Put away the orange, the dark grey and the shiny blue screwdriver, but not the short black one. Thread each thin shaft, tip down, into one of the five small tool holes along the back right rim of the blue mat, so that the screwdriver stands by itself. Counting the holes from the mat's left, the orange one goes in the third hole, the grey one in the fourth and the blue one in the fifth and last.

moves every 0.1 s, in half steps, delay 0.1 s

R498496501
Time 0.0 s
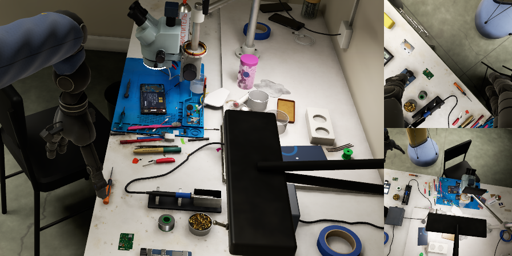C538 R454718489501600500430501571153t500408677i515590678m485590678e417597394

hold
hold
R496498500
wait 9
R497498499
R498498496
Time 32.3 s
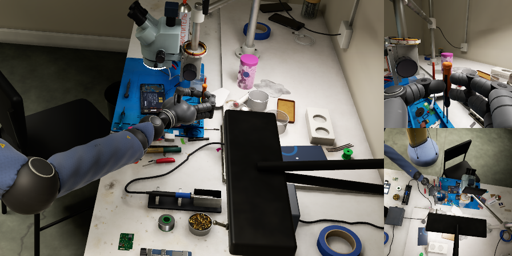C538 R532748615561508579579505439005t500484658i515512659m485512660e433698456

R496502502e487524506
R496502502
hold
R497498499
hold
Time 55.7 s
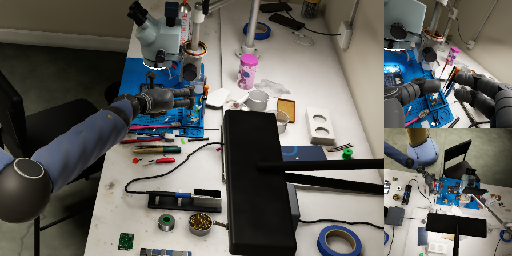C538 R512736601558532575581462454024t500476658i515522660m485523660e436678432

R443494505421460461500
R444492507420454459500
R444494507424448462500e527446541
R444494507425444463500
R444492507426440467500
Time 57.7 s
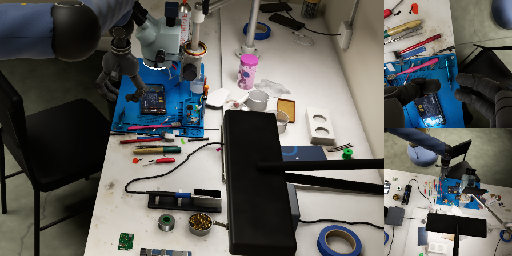C538 R466750605501600504401500516024t500476658i515522660m485523660e450631498

R496534502498474501500e499516522
R496534502499484498500
R497536499
R497532499
R497526499
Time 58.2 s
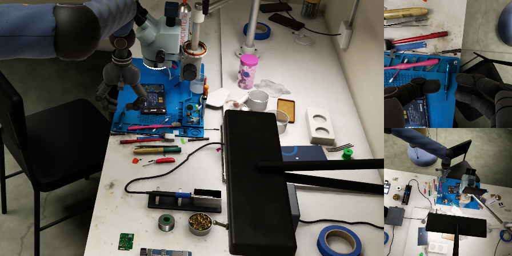C538 R466760605500600502400500499024t500476658i515522660m485523660e450634503

R498516501502500499500
R498508501
R496502500
R496500500
hold
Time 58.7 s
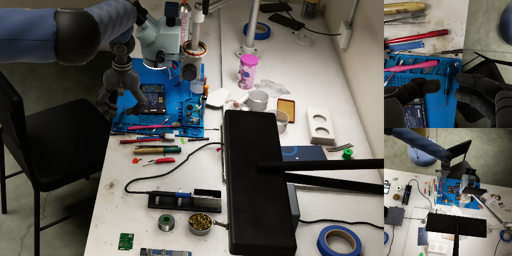C538 R466764605500600503400500499024t500476658i515522660m485523660e449636503

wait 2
R498498501
R499504503500502500500
R499512503
R499520503500502500500
R499524503500502500500
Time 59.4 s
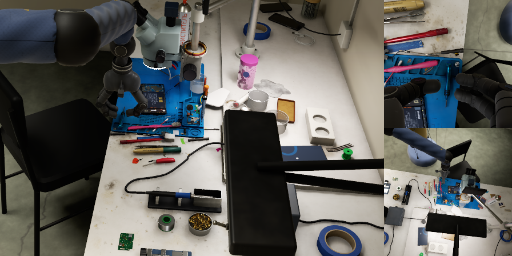C538 R466765606500600503400500500024t500476658i515522660m485523660e449638504

R499524503
R498524501
R496524502
R496516502
R498508501
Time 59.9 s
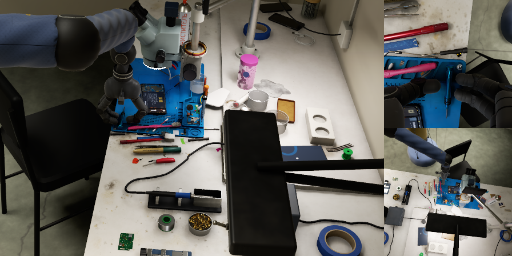C538 R467773606500600502400500501024t500476658i515522660m485523660e449642506

Rt500500501
hold
R497506499t500500502
hold
Rt500503502i500497501m500496500
R497504499t500504501i500496501m500495500
R497502499i500496501m500495500
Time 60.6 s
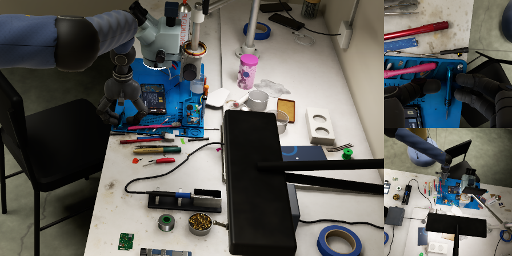C538 R467773606500600503400500501023t500477658i515522659m485522660e449643506

Rt500503501i500495500m500495500
R493500499t500503501i500495500m500495500
Ri500495500m500495500
Rt500504500i500495500m500495500
Rt500504500i500495500m500495500
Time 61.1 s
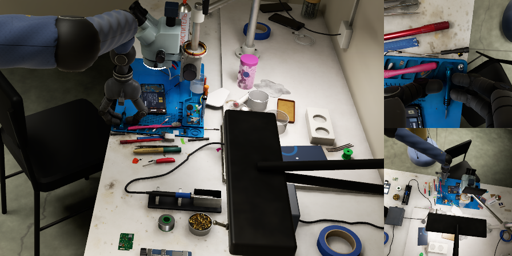C538 R467773607501600503400501501012t500480658i515515660m485514660e449642506

Rt500504500i500495500m500495500
Rt500504501i500495500m500495500
Rt500502499i500498498m500498498
Rt500506496i500496496m500495496
Rt500510493i500492494m500492494
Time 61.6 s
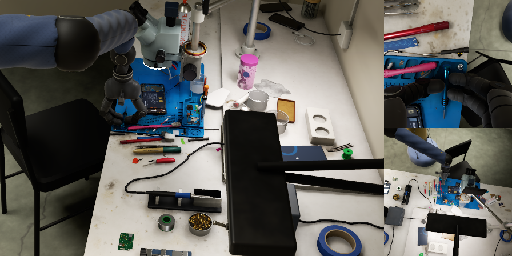C538 R467773607500600503400500501005t500482659i515510661m485510661e449642506

R497496499t500510494
R497488499t500510496i500492496m500492496
R497478499i500492496
R497470499t500510495i500491496m500491496e501484502
R497466499t500511494
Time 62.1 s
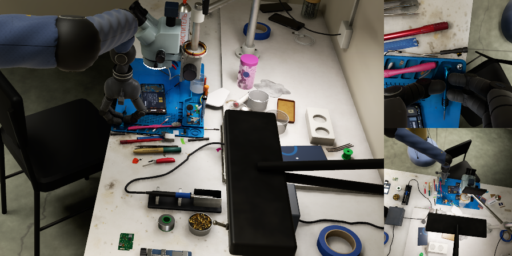C538 R467772606500600503400500501002t500485657i515509659m485509659e449642505

R497466499
R497474499
R498482501
R496490502
hold
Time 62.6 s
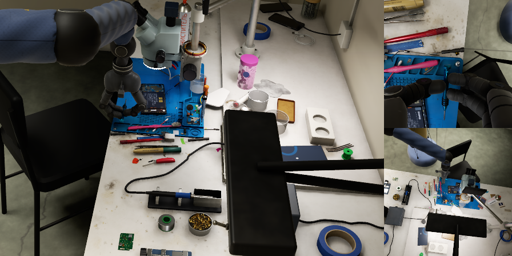C538 R467765606500600503400500501002t500485658i515509659m485509660e449637504

R497496499
hold
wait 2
R496492500
R496486500500502500500
R498470501500506500500
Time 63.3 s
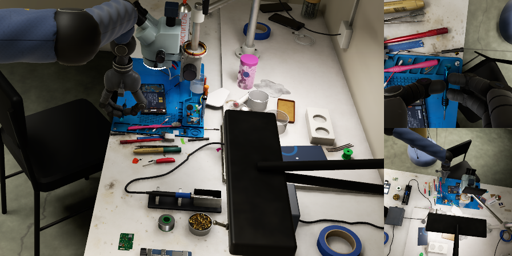C538 R467764606500600503400500501002t500485658i515509659m485509660e449637504

R500456500500510500500
R506444499504520498500
R512440497507532497500
R521436497513546494500e508486453
R527438497518558492500e508490439
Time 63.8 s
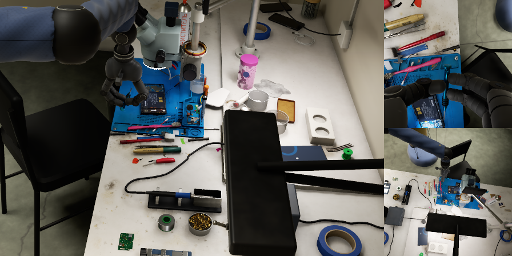C538 R469752606502600507402501520002t500485658i515509659m485509660e450633499

R535440495525570491500e508498424
R540442496532576493500
R544452496540580496500
R546464495546580499500
R546480495551578501500e495542399
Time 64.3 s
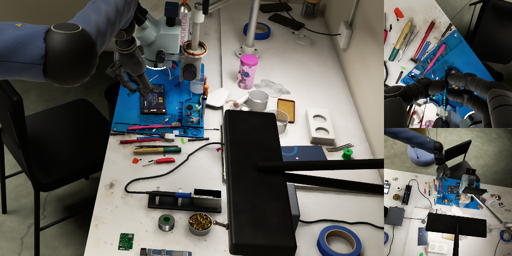C538 R480738606519594527435492576002t500485658i515509659m485509660e452633479

R546492495554576504500e490550404
R546498495559574509500e486554405
R546500495561572514500
R544502496565566517500
R546502495568562520500i500492497m500490495
